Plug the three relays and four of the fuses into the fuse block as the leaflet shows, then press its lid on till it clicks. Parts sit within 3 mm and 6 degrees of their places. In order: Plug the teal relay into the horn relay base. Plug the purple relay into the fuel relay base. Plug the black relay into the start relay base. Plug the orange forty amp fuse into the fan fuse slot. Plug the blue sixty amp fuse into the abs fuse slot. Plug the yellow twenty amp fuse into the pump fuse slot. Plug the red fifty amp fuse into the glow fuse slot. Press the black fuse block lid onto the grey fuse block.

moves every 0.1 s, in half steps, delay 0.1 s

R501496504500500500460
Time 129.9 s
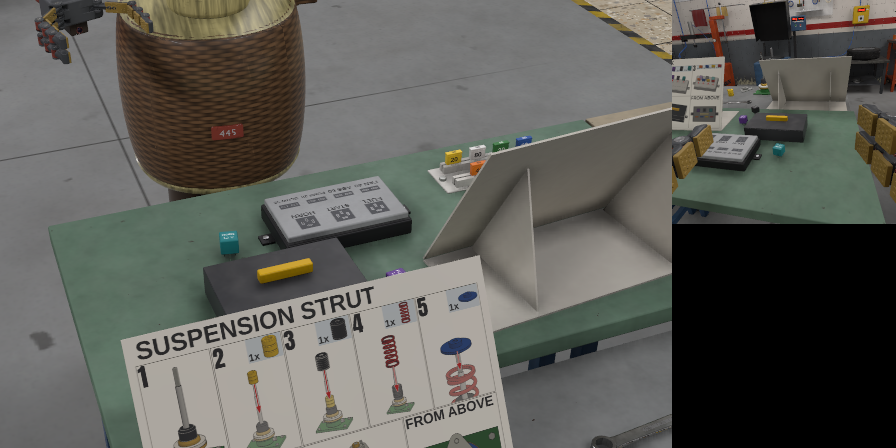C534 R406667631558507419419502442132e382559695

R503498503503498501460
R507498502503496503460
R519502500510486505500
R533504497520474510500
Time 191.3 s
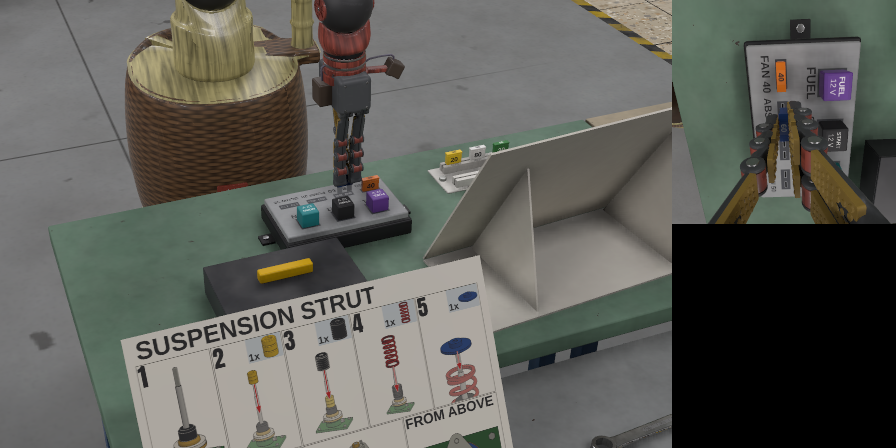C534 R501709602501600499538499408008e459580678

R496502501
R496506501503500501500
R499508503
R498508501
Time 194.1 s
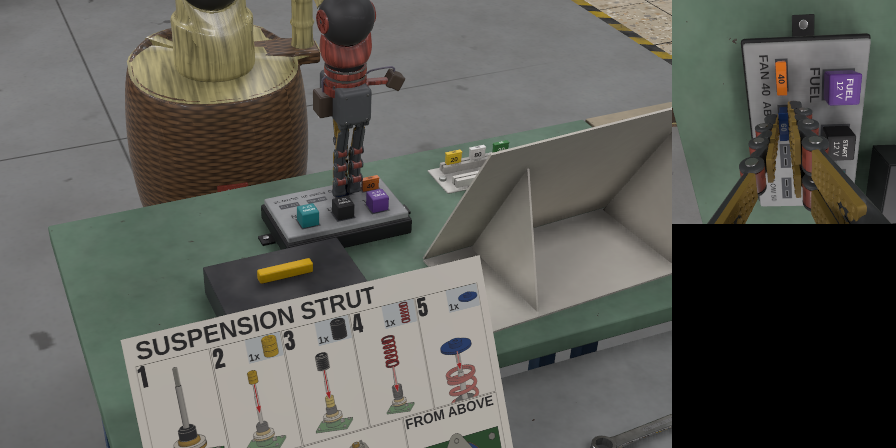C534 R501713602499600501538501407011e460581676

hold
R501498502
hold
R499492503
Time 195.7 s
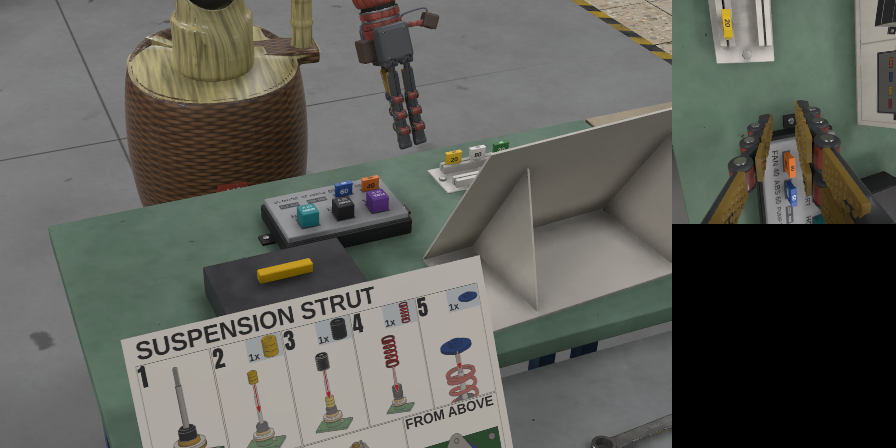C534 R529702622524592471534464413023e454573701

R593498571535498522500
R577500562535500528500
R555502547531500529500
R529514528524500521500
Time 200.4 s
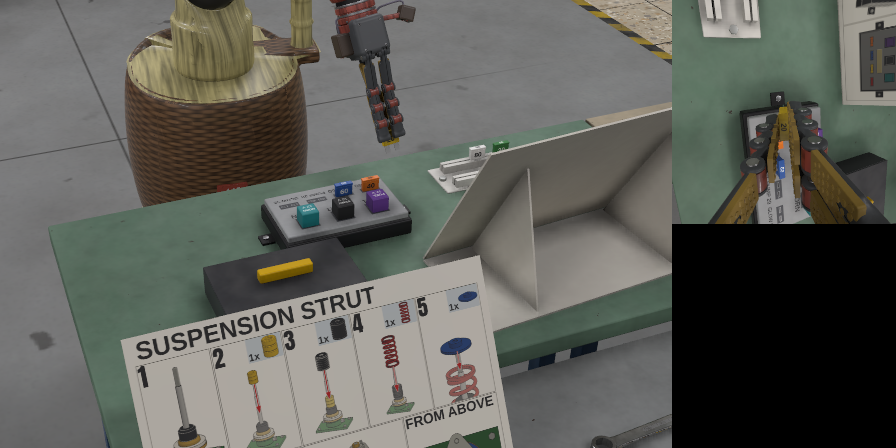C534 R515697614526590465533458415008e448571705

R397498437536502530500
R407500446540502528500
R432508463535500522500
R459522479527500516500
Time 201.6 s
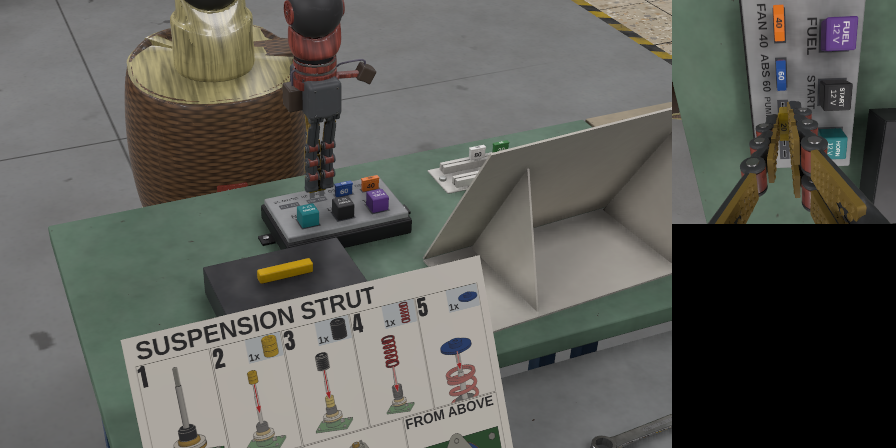C534 R490709597500600499538499408008e455579677

hold
R497500503
R497504503
R497508503
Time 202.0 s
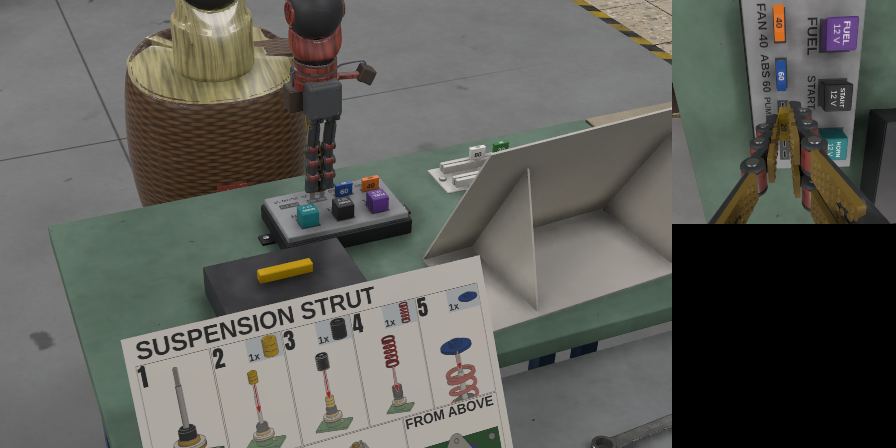C534 R490710598500600499538499408008e455580677

R497508503
R498508501
R498508501
R498512501
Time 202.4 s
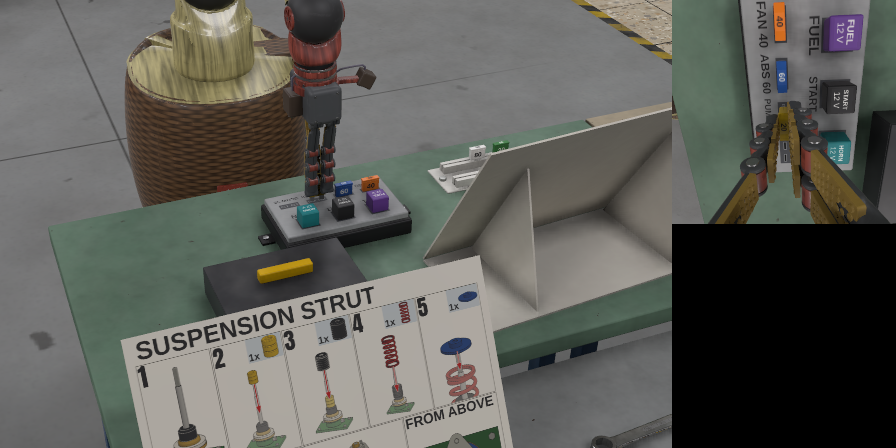C534 R490711598500600499538499408008e455580676

R498514501
R498514501
R499516503
R499520503
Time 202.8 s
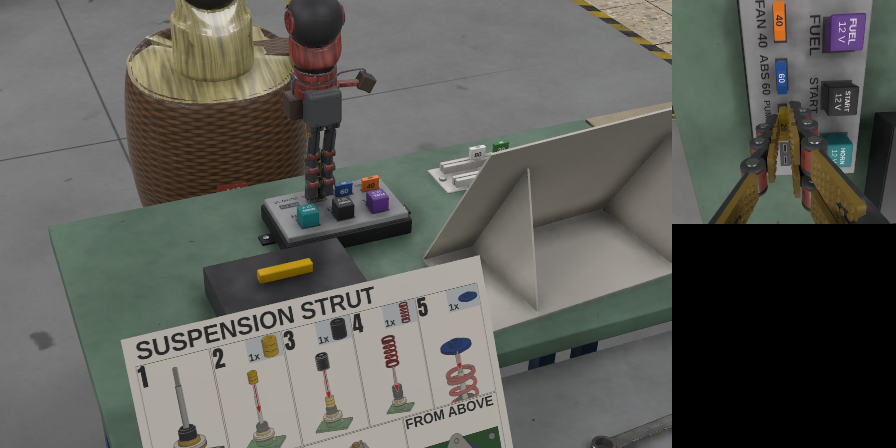C534 R490713598500600500538500408008e456581675

R498522501
R496522501500500500500
R498498501
hold
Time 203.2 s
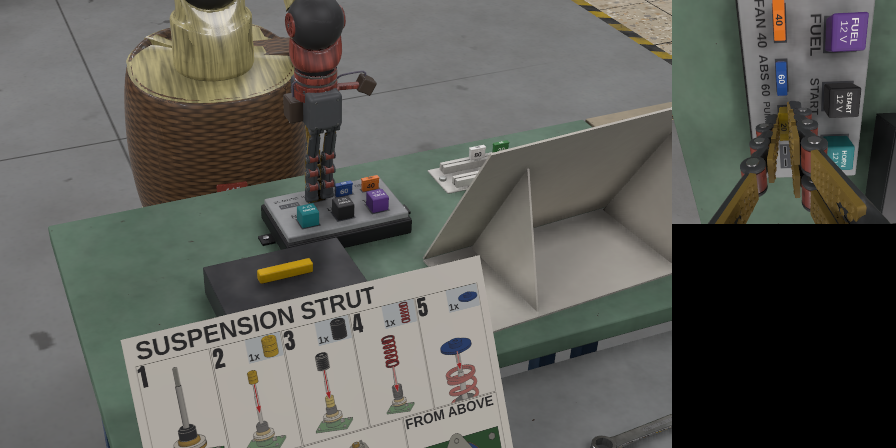C534 R490714598500600499538499408008e456582674

hold
hold
hold
hold
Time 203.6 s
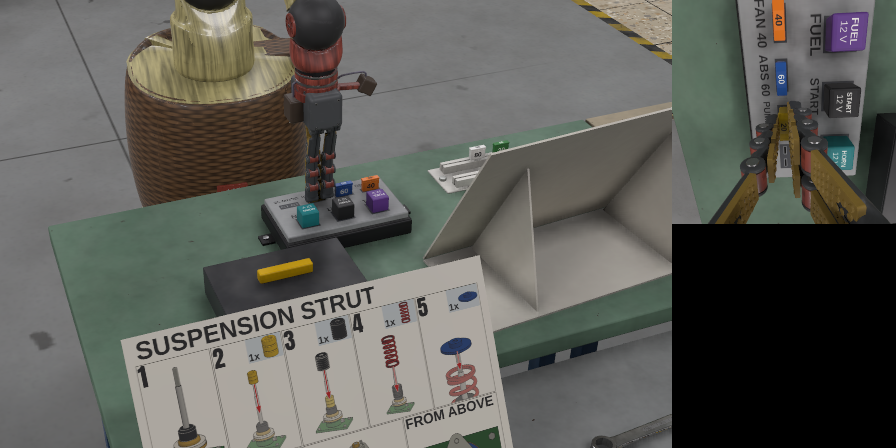C534 R490714598500600500538500407008e456581674

R499496503
R499494503
hold
hold
R498494501500500500515
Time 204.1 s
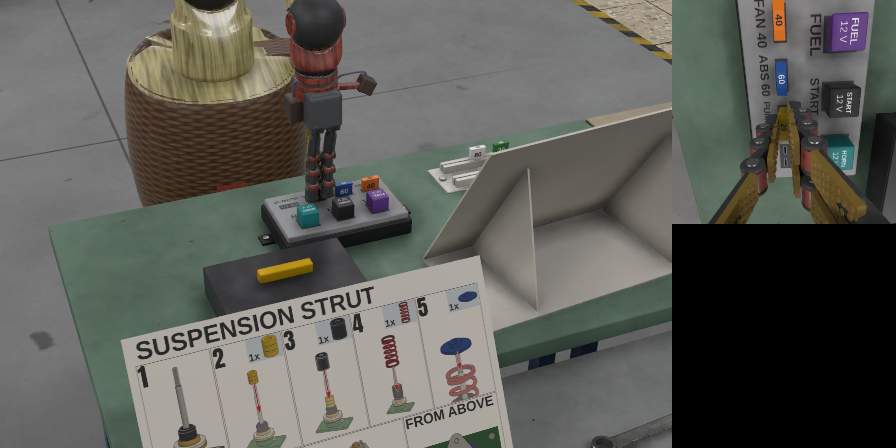C534 R490714598500600499538499407008e456581675

hold
hold
hold
hold
hold
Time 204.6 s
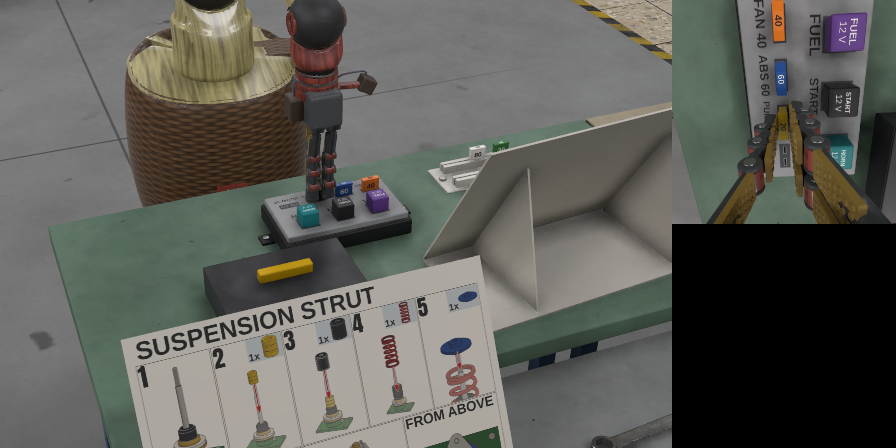C534 R490713598500600499538500407014e456581675

hold
hold
R497490503
R497478503
R501460502497500499500
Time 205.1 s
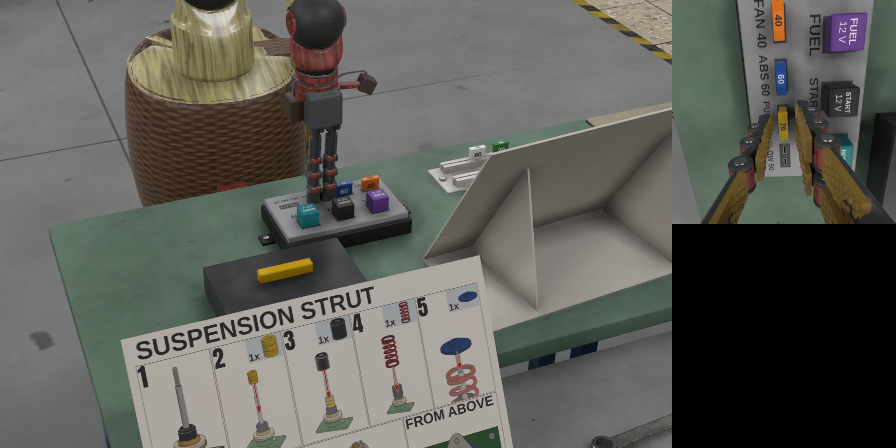C534 R490713598500600500538500407023e456581675

R503442503494500496500
R523442511487500492500
R550462523474500488500
R580486535466500482500
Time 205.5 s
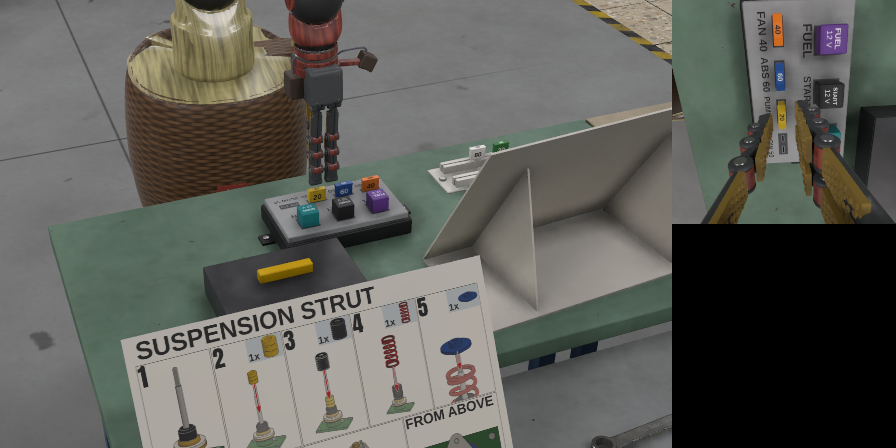C534 R492703598503600495538494408023e453577682

R604494544464500475500
R617496548467498471500
R619496549470498470500
R619498549480498473500
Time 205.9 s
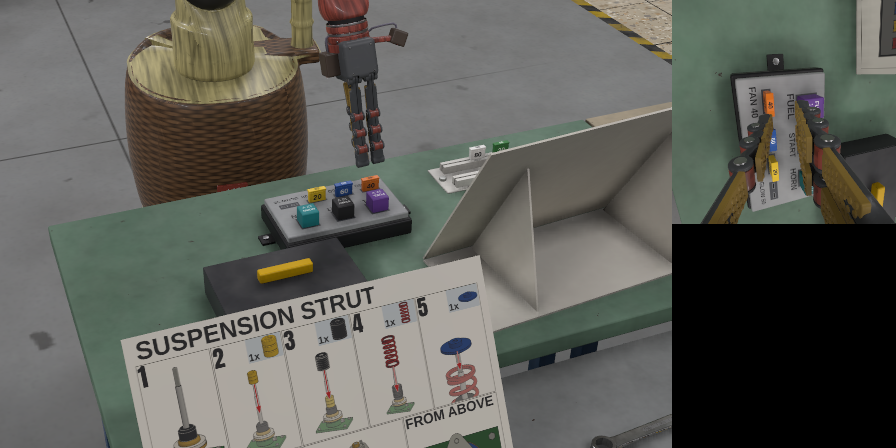C534 R512702607518594471535467412023e453573696

R620496551492498477500
R620498553504496486500
R621498555510496492500
R621498555517498500500
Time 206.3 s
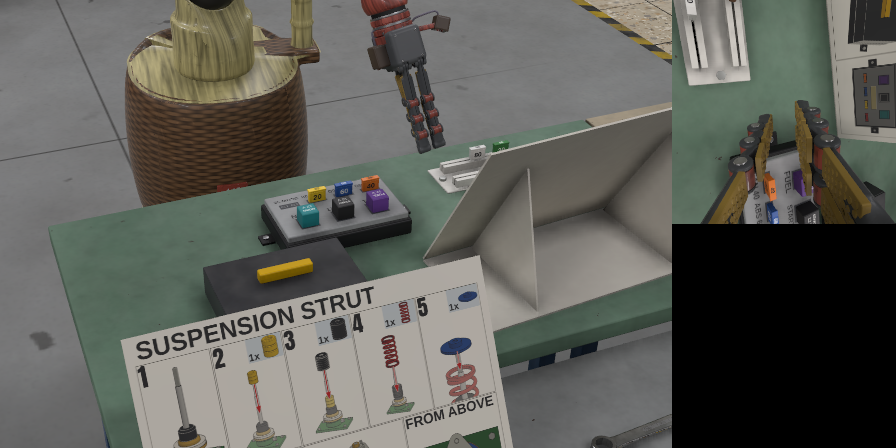C534 R536701617531588465530455416023e457575700

R619498556527498510500
R619498556533498520500
R617498556536498530500
R605500550533498533500
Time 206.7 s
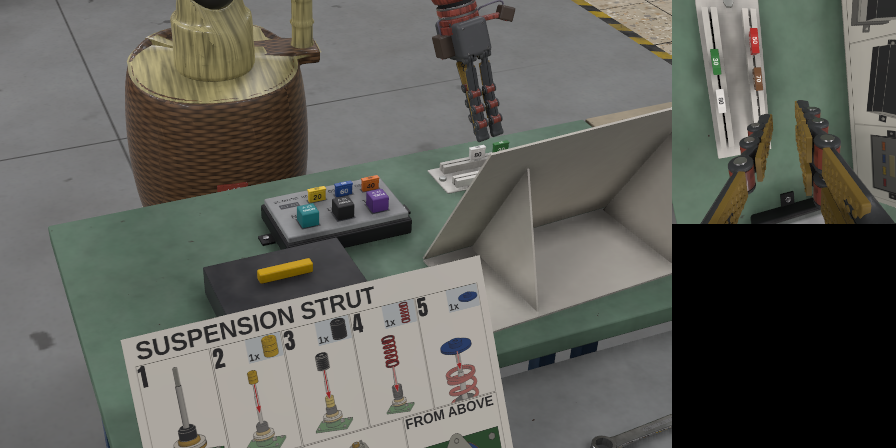C534 R561701628524595479534472410023e473579695

R580502540528500531500
R550512527519500525500
R520528514511500513500
R502538506506500504500
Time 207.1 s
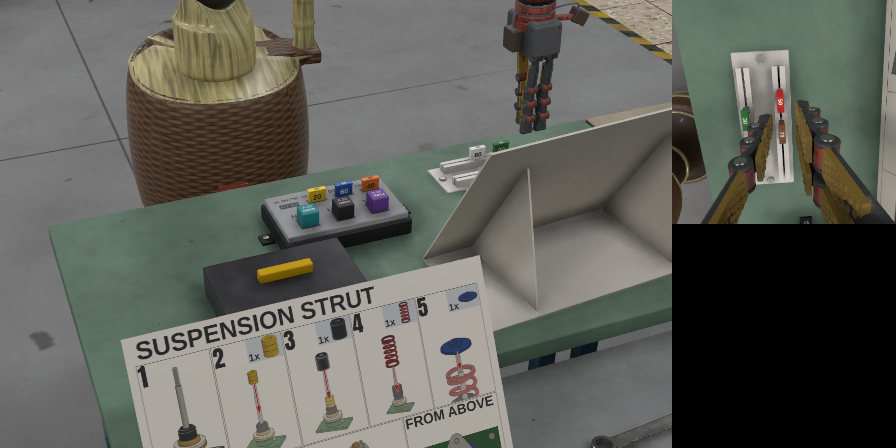C534 R579703637502600497537497407023e494590688

R496532501
R498518501
hold
hold
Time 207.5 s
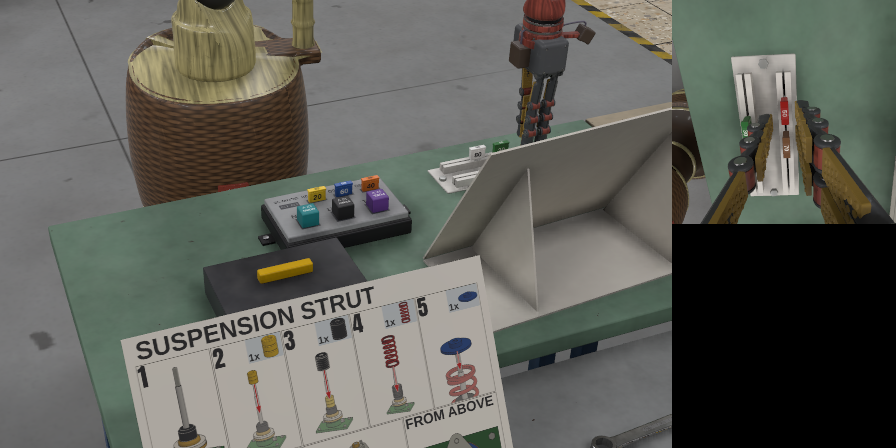C534 R579710637500600500537500407023e498594685

hold
R496504501500498500500
R498514501
R498530501
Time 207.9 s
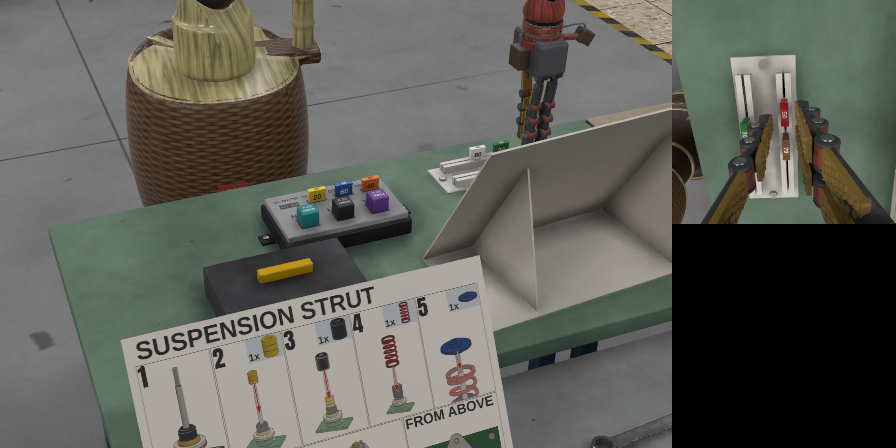C534 R579711637500600500538500407023e498594685

R498538501
R498534501
R498520501
R499506503
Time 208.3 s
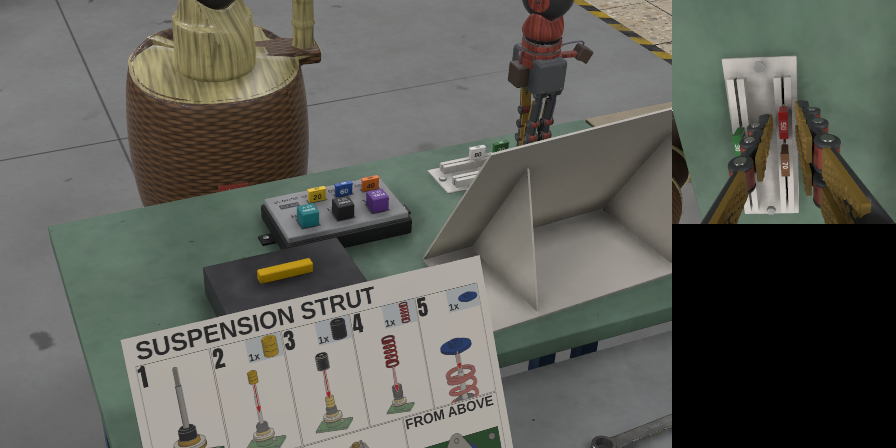C534 R580718637500600500538500408023e500597684

hold
hold
hold
R498496501500500500477
hold
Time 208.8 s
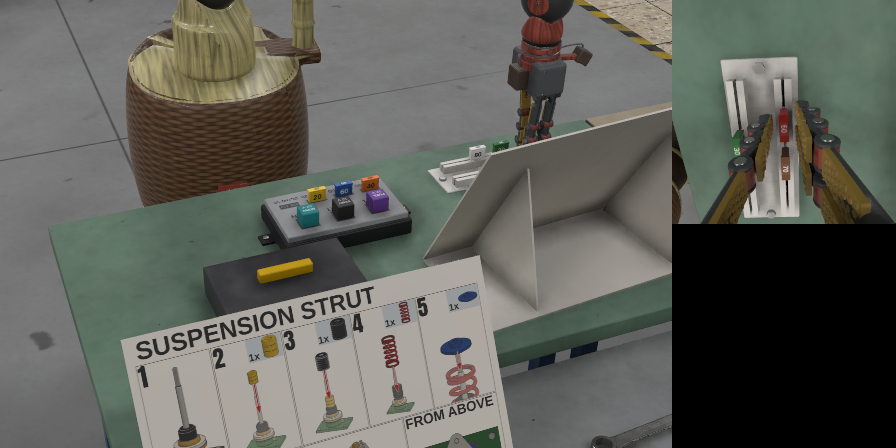C534 R580719637500600500538500408023e501597684

hold
R496496501
hold
hold
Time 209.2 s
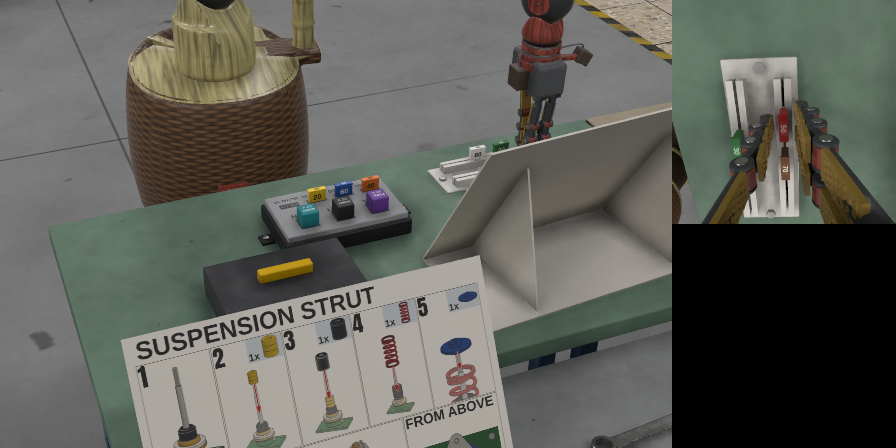C534 R580719637500600500538500408018e501597684

hold
hold
hold
hold
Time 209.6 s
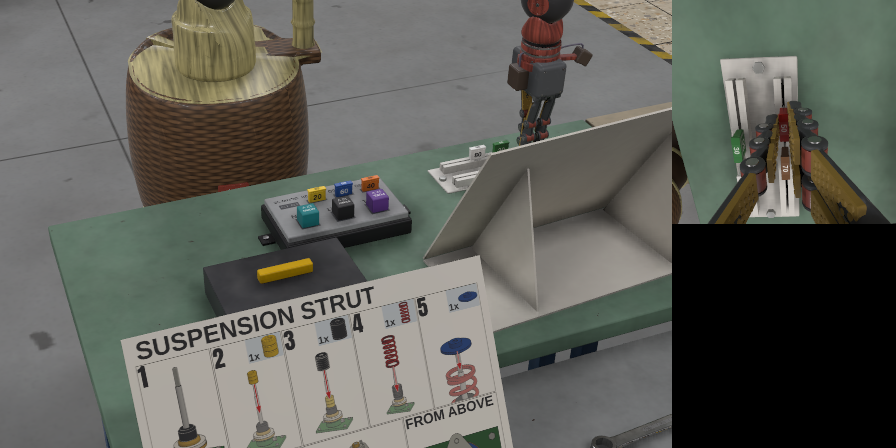C534 R580719637500600500538500408008e501597684

R498494501
R498486501
R498472501
R496442501499500498500
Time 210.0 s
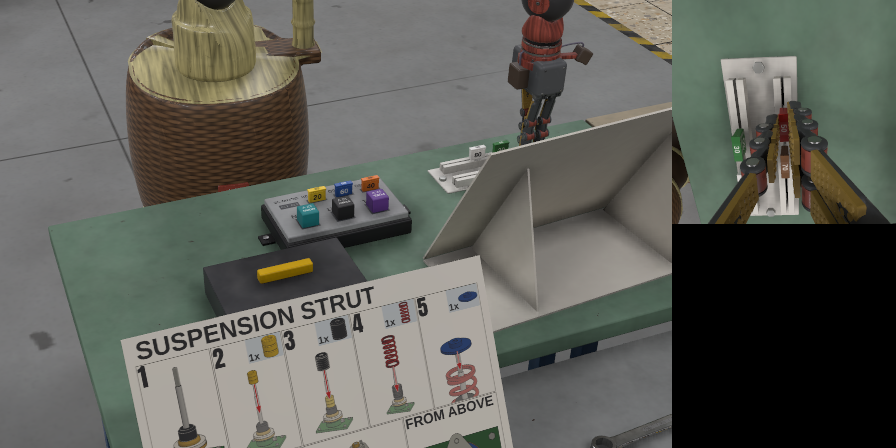C534 R580718637500600500538500408008e501597684

R494418500496500495500
R476408492491500486500
R455418482484500478500
R425444469477500472500
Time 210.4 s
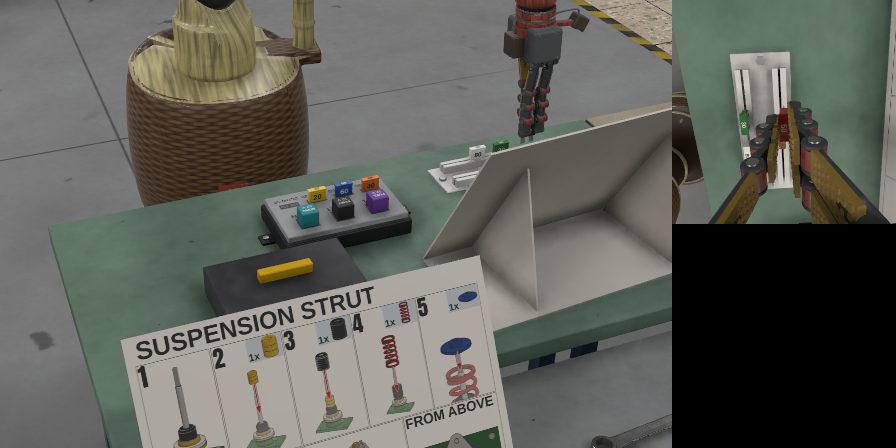C534 R577703636507600496538494408008e493589687

R403472460472500469500
R388490453470500470500
R385494451467502473500
R385496451472502482500
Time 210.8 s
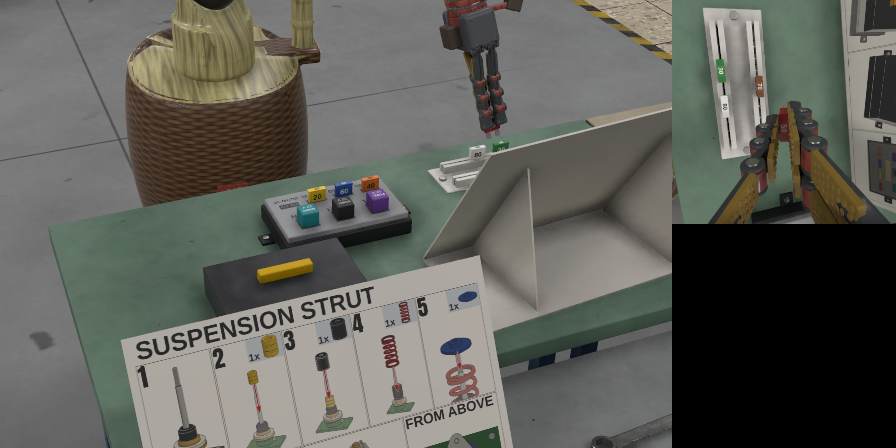C534 R557697627528593477534468411008e470577696

R384498454478502493500
R383498452486502503500
R383498452491504510500
R383498452494504513500
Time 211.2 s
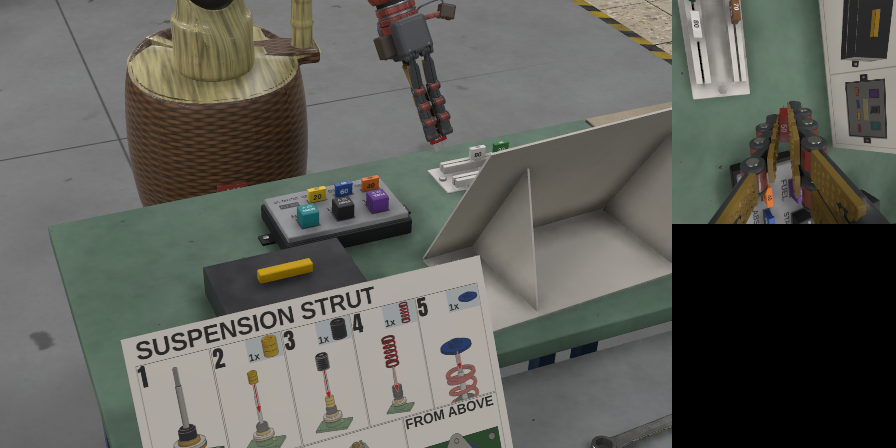C534 R534697616533587465531455416008e455574702

R382498453496504514500
R382498453504504518500
R382498453512504523500
R382500453524502527500
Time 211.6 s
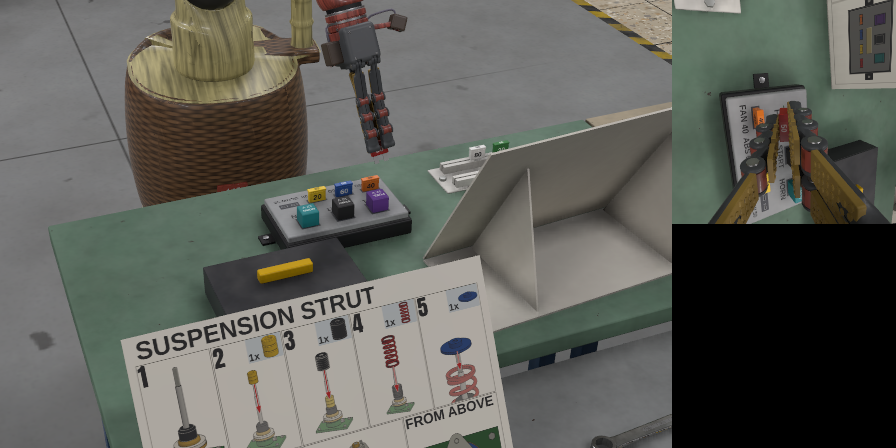C534 R510697606524590464533458416008e449572702

R382498455533502527500
R387498457536502525500
R399498461536500523500
R427508475532500518500
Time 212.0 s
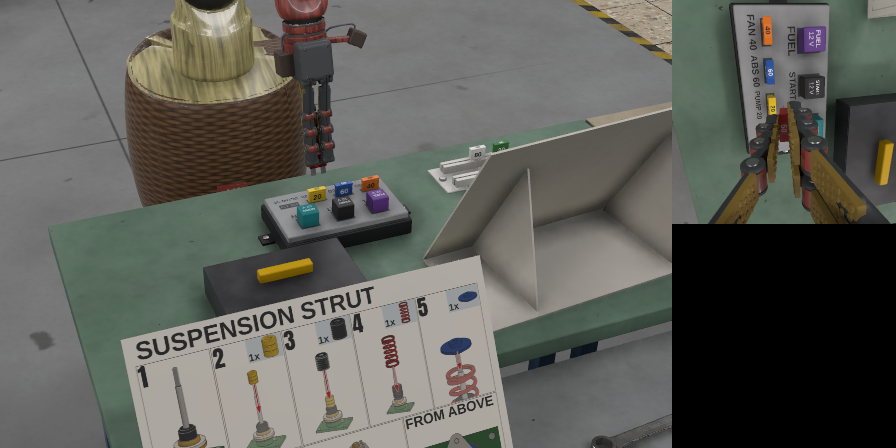C534 R487698596507599485537483409008e448573691

R457520486526500512500
R480540497
R494550500
R497544503
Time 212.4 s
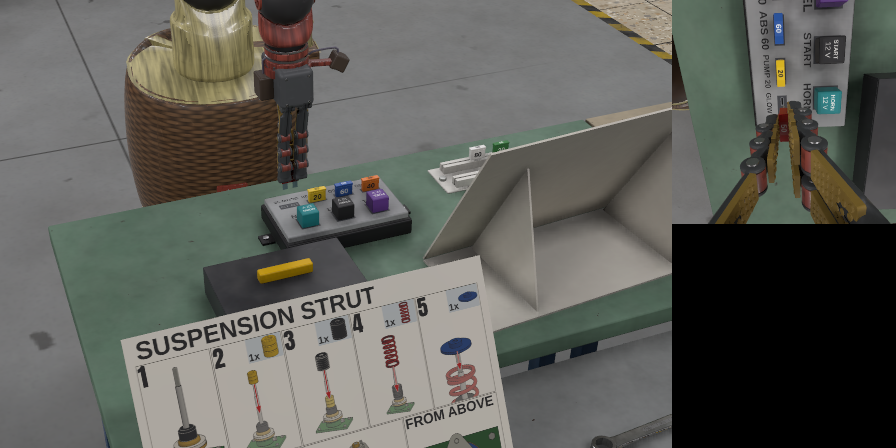C534 R479704593500600499538499408008e450577679

R498524501500500500500
R498510501
hold
hold
